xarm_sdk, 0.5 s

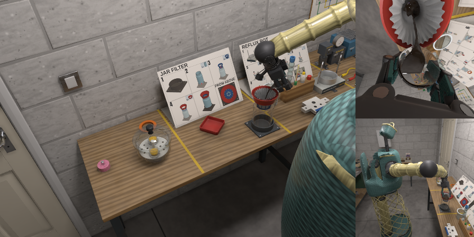R 570 -508 253, -7 -53 -84, 74 -59 31, 61. Base. Camera -19 521 1043, 61 -45 -65, -66 -75 -10
arm.set_servo_cartesian([569.8, -507.5, 253.3, 160.0, 26.0, 42.4])
arm.set_gripper_position(464)
base.move(0.0, 0.0, 0.0)

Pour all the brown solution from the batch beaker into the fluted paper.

arm.set_servo_cartesian([572.0, -504.9, 255.3, 158.1, 33.5, 41.5])
arm.set_gripper_position(351)
